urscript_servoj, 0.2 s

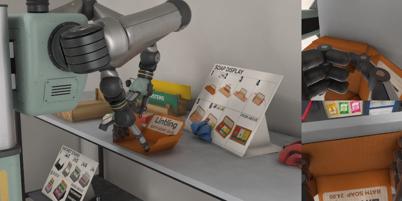R joints 107 -3 -118 128 -71 -25 130, 394 10 21, 42 4 -91, 1 100 5, 126, tips 0 -76 145, 23 77 145, 0 74 147, -23 74 147. L joints 113 18 -122 96 -69 36 -16, 469 105 87, -31 1 -95, 95 0 -31, 0, tips 0 0 145, 23 -11 108, 0 -11 108, -23 -11 108. Torso joints 682. Base. Camera -469 -1183 453, 61 77 -19, 79 -62 0
servoj([1.8596, -0.0537, -2.0533, 2.2272, -1.2349, -0.4294, 2.2749]) # right
rq_move(0) # right
set_thumb([0.000, -0.076, 0.145]) # right
set_index([0.023, 0.077, 0.145]) # right
set_middle([0.000, 0.074, 0.147]) # right
set_ring([-0.023, 0.074, 0.147]) # right
servoj([1.9652, 0.3123, -2.1268, 1.6757, -1.2048, 0.6325, -0.2774]) # left
rq_move(255) # left
set_thumb([0.000, 0.000, 0.145]) # left
set_index([0.023, -0.011, 0.108]) # left
set_middle([0.000, -0.011, 0.108]) # left
set_ring([-0.023, -0.011, 0.108]) # left
set_torso([0.682])
set_base([0.000, 0.000, 0.0000])

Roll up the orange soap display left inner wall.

servoj([1.8526, -0.0517, -2.0604, 2.2264, -1.2277, -0.4408, 2.2718]) # right
set_thumb([0.000, -0.075, 0.145]) # right
set_index([0.023, 0.076, 0.145]) # right
set_ring([-0.023, 0.073, 0.147]) # right
servoj([1.9617, 0.2959, -2.1158, 1.6654, -1.2068, 0.6383, -0.2673]) # left
set_thumb([0.000, -0.001, 0.145]) # left
set_base([0.000, 0.000, -0.0003])
